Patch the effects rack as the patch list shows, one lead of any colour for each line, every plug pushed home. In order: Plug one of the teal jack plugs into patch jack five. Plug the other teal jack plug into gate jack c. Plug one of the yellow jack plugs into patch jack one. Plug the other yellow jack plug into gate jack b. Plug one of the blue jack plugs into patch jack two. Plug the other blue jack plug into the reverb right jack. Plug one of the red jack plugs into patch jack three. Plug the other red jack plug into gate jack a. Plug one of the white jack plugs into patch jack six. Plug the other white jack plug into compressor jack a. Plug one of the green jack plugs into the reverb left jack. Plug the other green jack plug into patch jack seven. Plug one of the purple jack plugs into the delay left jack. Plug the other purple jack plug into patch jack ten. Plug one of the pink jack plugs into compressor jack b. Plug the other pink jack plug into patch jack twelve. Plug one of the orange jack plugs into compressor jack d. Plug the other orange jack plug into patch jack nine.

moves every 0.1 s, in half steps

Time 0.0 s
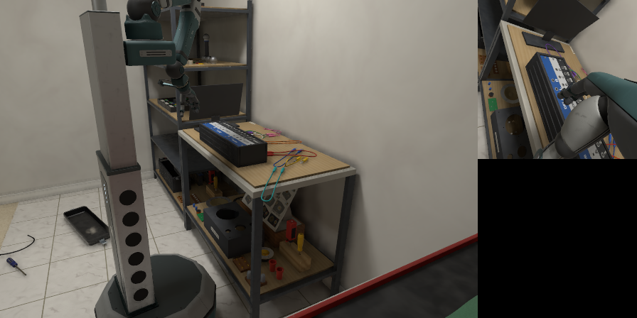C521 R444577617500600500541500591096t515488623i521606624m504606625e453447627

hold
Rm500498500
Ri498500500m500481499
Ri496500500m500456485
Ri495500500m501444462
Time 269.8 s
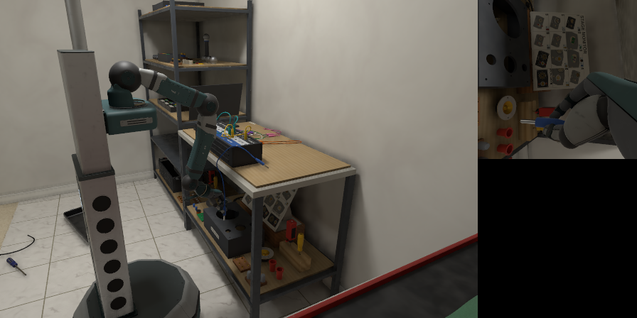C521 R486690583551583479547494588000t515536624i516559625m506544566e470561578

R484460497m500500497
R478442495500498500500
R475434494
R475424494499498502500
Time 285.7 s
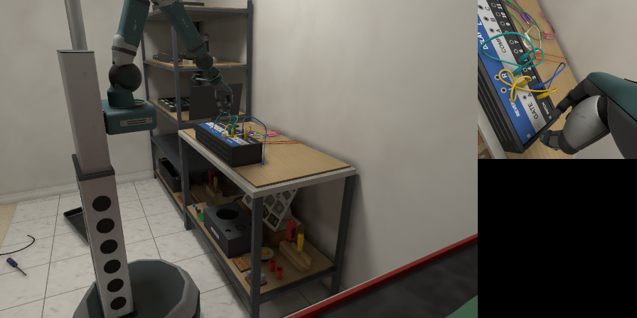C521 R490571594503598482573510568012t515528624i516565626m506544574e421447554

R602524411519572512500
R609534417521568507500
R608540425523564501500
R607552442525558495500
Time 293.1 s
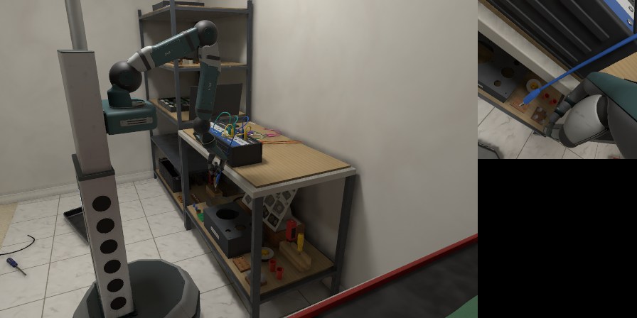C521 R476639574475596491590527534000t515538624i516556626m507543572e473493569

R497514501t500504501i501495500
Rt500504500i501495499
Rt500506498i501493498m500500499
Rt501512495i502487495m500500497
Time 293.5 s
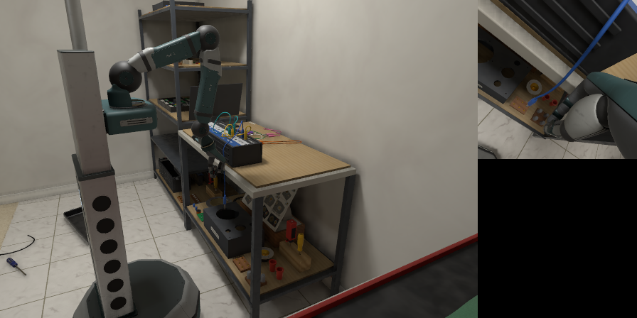C521 R475641575476597491590526535000t515541625i517553626m506543574e473495570

R500500500t501510496i502489496
Rt501504499i501496499m500500497
Rm500500497
Rt500503499m500500497
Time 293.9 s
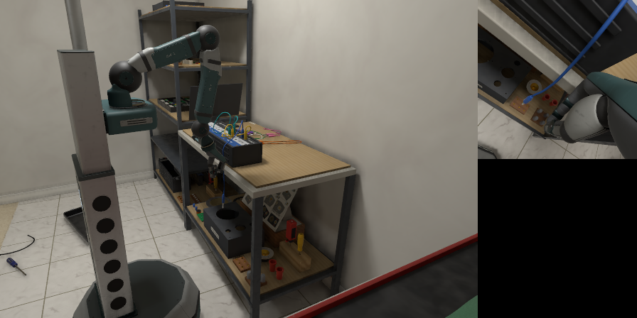C521 R475641575476597491590526535000t515541624i517552626m506543570e473495570

Ri500496499m500500497
Rm500501498
hold
hold
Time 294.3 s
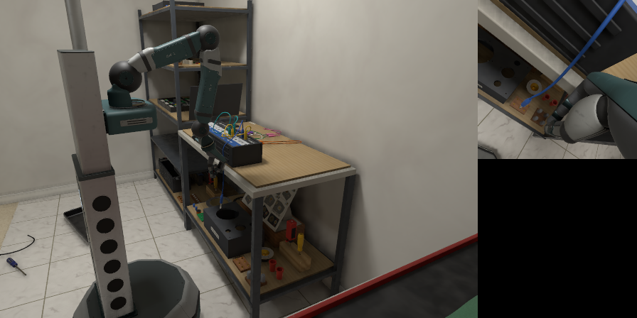C521 R475641575476597491590526535000t515541624i517552626m506544567e473495570

Ri501497499m500500501
hold
hold
hold
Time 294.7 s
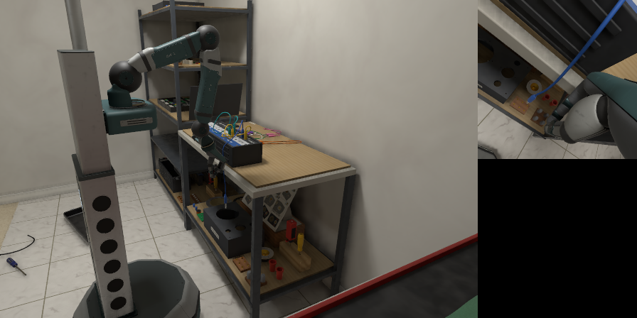C521 R475641575476597491590526535000t515541624i517552626m506544568e473495570

hold
hold
hold
hold
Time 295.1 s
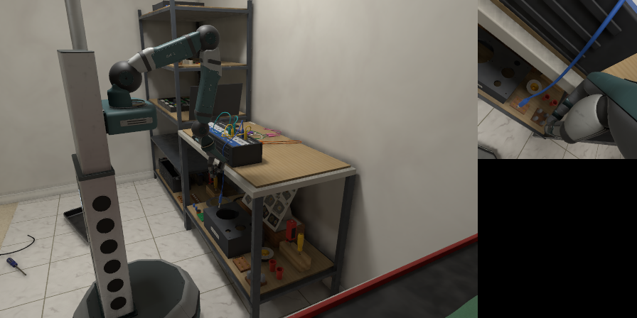C521 R475641575476597491590526535000t515541624i517552626m506544568e473495570

Rt501503499
hold
hold
hold
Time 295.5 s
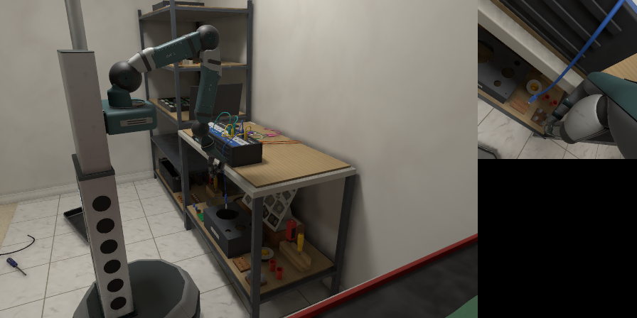C521 R475641575476597491590526535000t515540624i517552626m506544568e473495570

hold
hold
hold
Ri500498499
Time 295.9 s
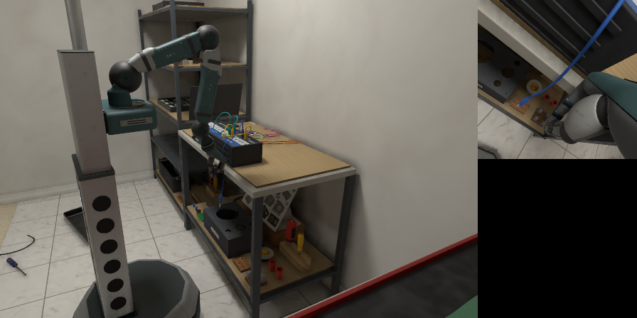C521 R475641575476597491590526535000t515540624i517552626m506544568e473495570

hold
hold
hold
Ri501497499
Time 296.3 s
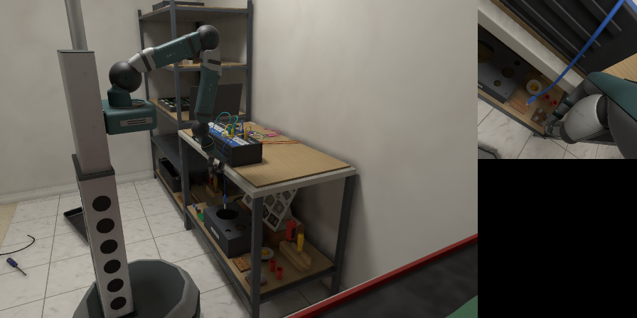C521 R475641575476597491590526535000t515541624i517552626m506544568e473495570

hold
hold
hold
hold
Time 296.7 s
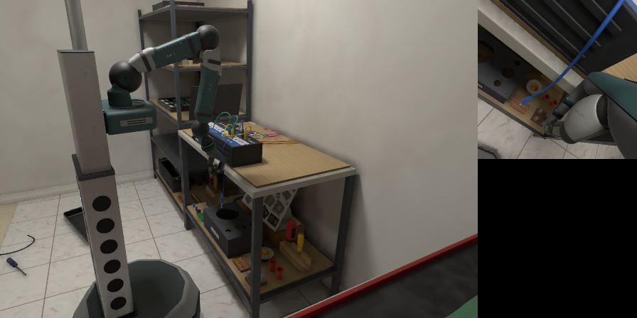C521 R475641575476597491590526535000t515541624i517552626m506544568e473495570

hold
hold
hold
hold
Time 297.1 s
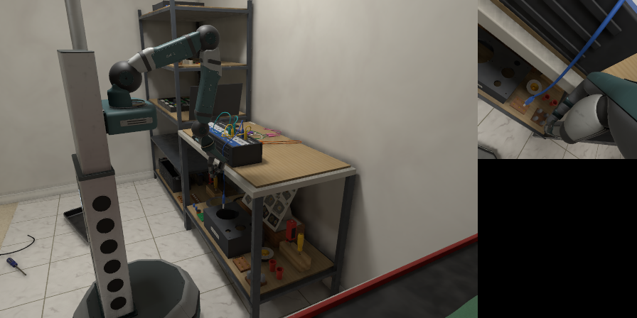C521 R475641575476597491590526535000t515541624i517552626m506544568e473495570

hold
hold
hold
hold
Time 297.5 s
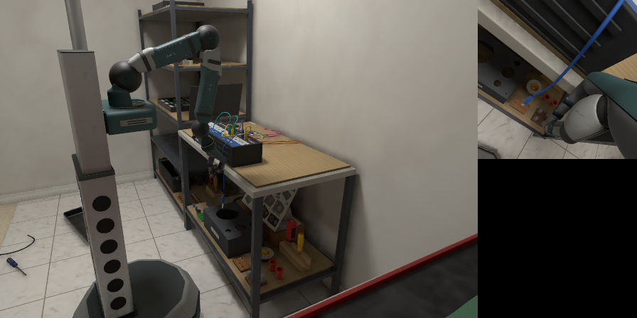C521 R475641575476597491590526535000t515541624i517552626m506544568e473495570

hold
hold
hold
hold
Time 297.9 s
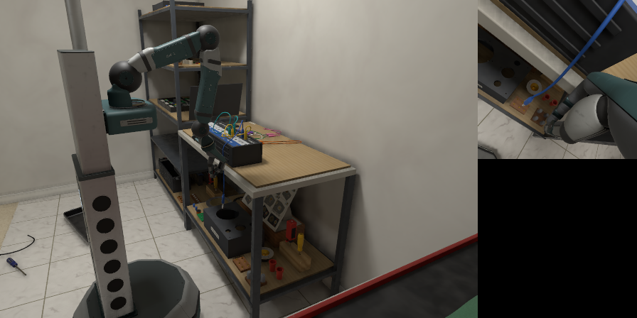C521 R475641575476597491590526535000t515541624i517552626m506544568e473495570

hold
hold
hold
hold
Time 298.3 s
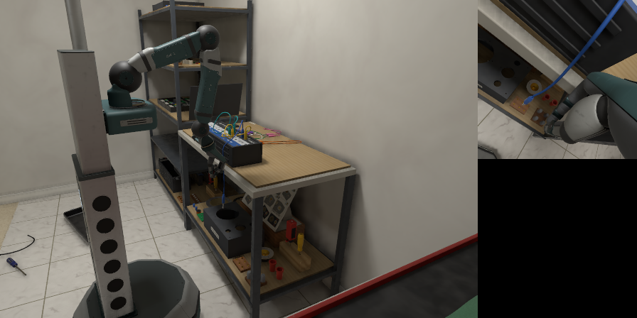C521 R475641575476597491590526535000t515541624i517552626m506544568e473495570

Rt500502498
Ri500498499
hold
Rt500503499
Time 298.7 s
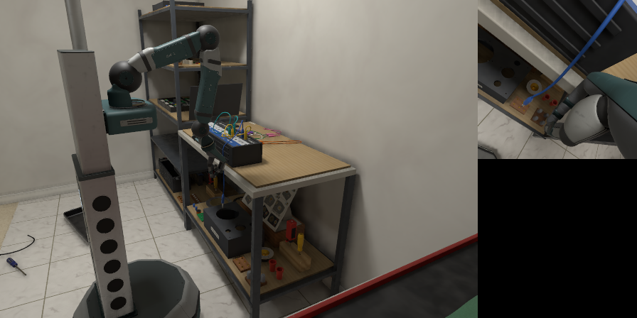C521 R475641575476597491590526535000t515540623i517552625m506544568e473495570

hold
hold
Rt500499501i500501501m500500506
hold
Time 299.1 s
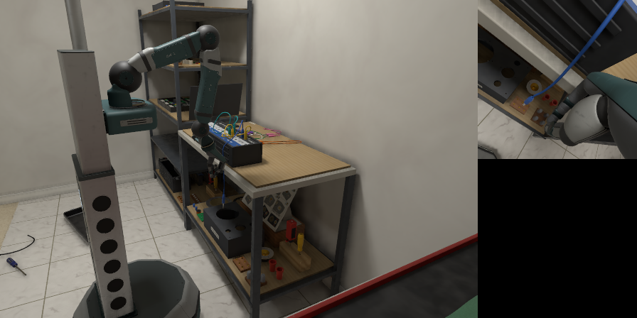C521 R475641575476597491590526535000t515540623i517553626m506544569e473495570

hold
Rt500502500i500498499
Rt500499500i500497499
R487506500496482492500t500497500i499500500
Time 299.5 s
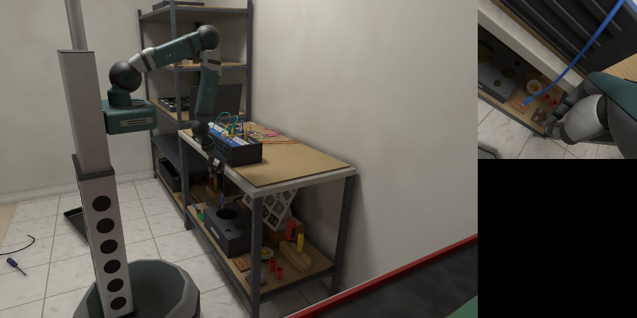C521 R475641575476597491590526535000t515540624i517553626m506544574e473495570

R470514501492458480500t500493500i499507501
R465526510488442473500t500489500i498513500
R472536521486438470500i499513499
R487546534487438469500i499508499
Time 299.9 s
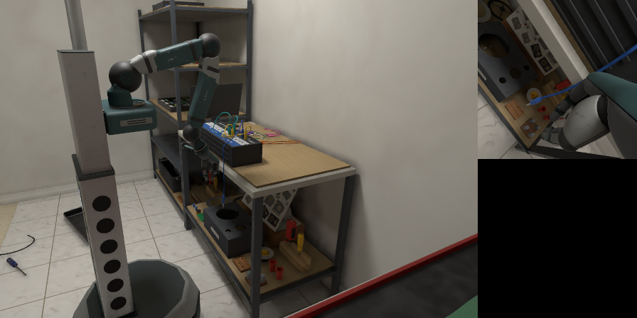C521 R471646576497598478576516563008t514530624i516562626m506544574e474504576

R496554545488440467500
R501558551488442465500t501499500i500501500
R502562551489442463500
R503562549487444462500
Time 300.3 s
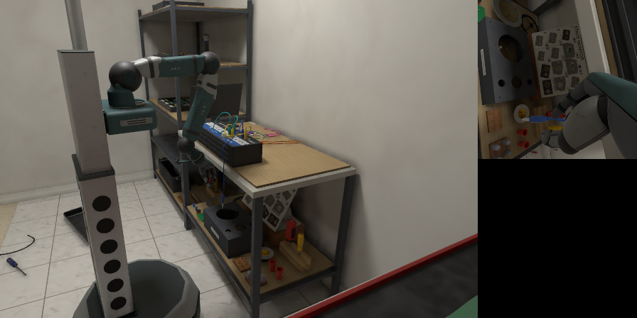C521 R472657585531592476546508589012t515528624i515565625m506544574e472522587

R502560547487448462500
R500542534492464472500
R499518516498484487500
hold
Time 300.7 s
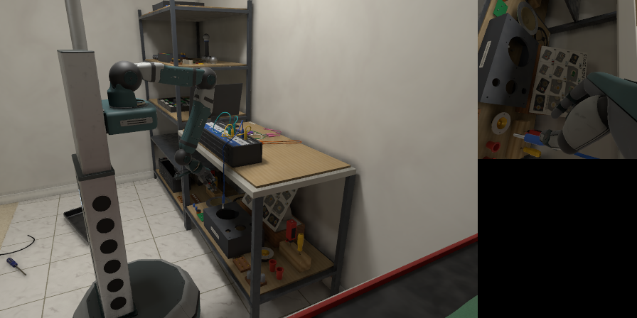C521 R473665592554582481523507597012t515528624i516566625m506544574e468536593

hold
R499500502
hold
hold
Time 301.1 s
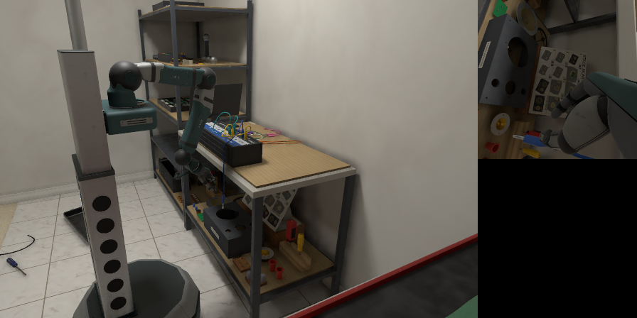C521 R473665592554582482523507597012t515528624i516566625m506544574e468536593

R497498501
hold
hold
hold
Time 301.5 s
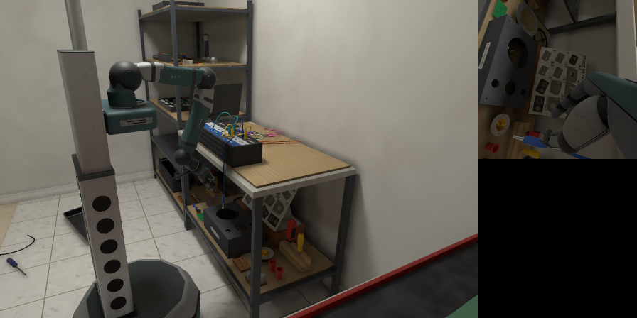C521 R473665592553583482523506597012t515528624i516566625m506544574e468535593

R518516491500506500500
R537532484500510500500
R543540482500512500500
R539536483500512500500
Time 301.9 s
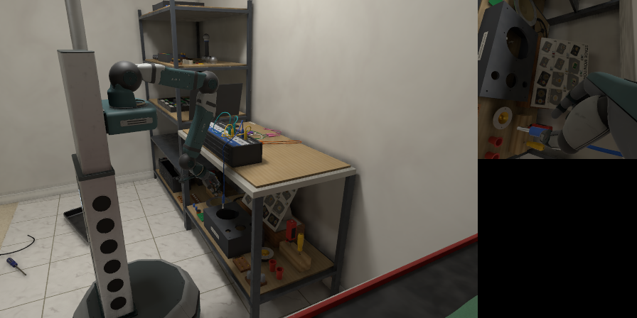C521 R480671590552583478529506595012t515528624i516566625m506544574e470539589

R535530484500510500500
R531524487500508500500
R519514493500506500500
hold
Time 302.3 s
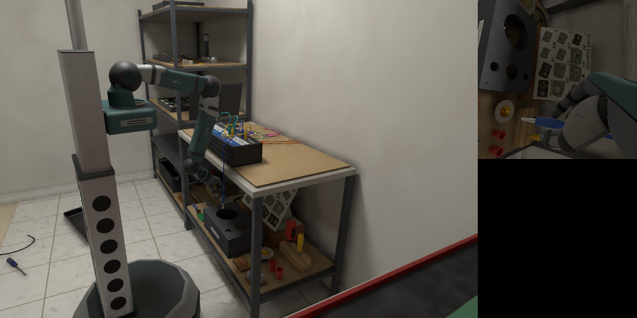C521 R485676587551583476534506594012t515528624i516566625m506544574e472543585

R500500500
hold
Rt500505500i500496500
hold
R500500500500500500500i500495500
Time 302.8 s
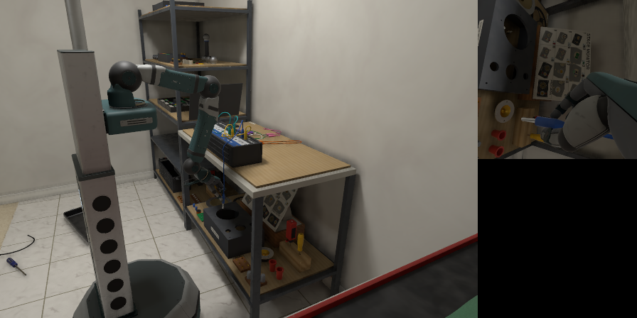C521 R485676587551583476534506594007t515532624i516562625m506544574e472543585

Rt500504500i500495500
Rt500503500i501495500
Rt500504500i501495500
Rt500504499i501495499
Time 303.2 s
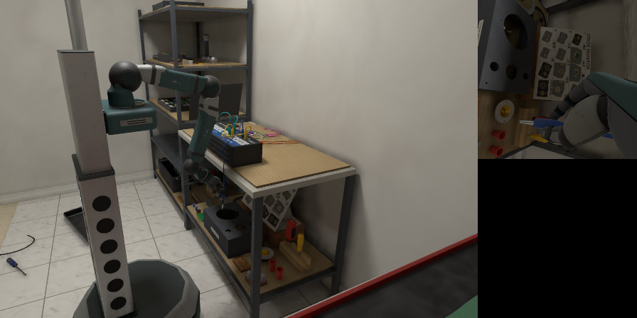C521 R485676587551583476534506594003t515533625i516559626m506544574e472543585

Rt501512496i502487495m500500497
Rt502521492i503480491
Rt503522491i504479490m500500497
Rt503524491i504479491m500500497
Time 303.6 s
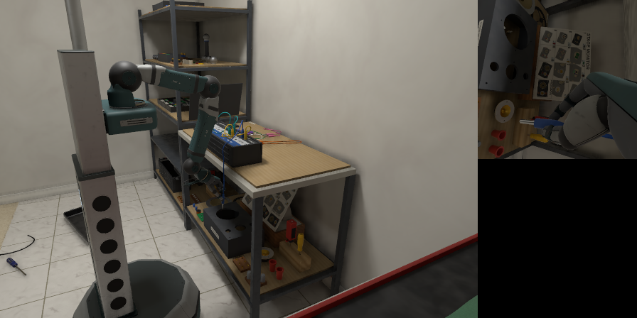C521 R485676587551583476534506594001t515535624i516557625m507544571e472543585

Rt503523491m500500497
Rm500500497
Rm500500497
hold
R498496499i504478490m500500497
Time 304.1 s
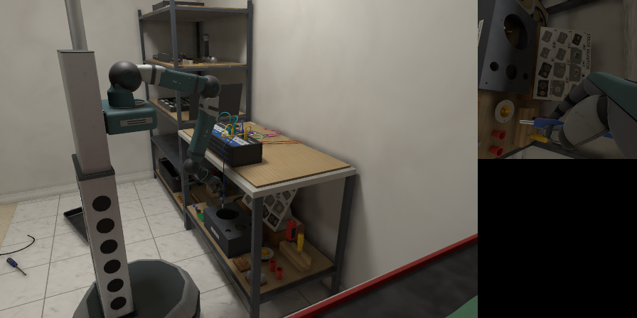C521 R485676587551583476534506594001t515535624i516557625m507544567e472543585

R489476496
R479454493500498500500m500500497
R473438491
R471430493500498500500
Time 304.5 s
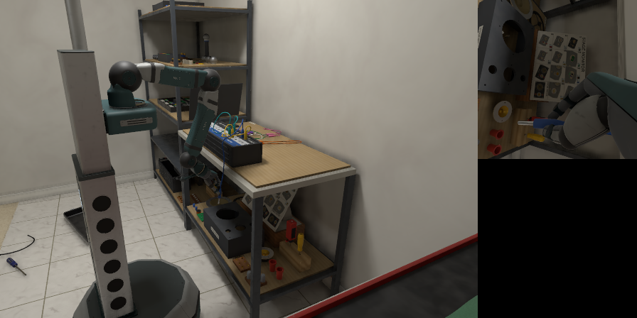C521 R480666586551583477533506594001t515535624i518557625m507544564e473537586

R472422495499496504500m500501498
R473416498496496507500
R476408503491496514500
R480402510489496520500
